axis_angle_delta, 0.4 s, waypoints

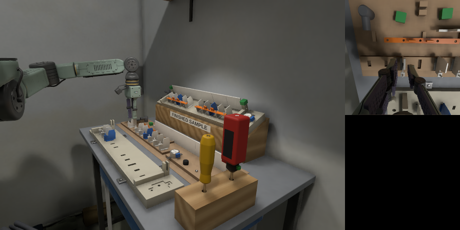R 727 217 72, 0 0 -100, -7 -100 0, 20. Base. Camera 276 -690 339, 59 76 -26, 79 -61 1

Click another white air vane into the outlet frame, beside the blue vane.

position: -0.1 -0.1 -1.9
base: 0.0 0.0 0.0
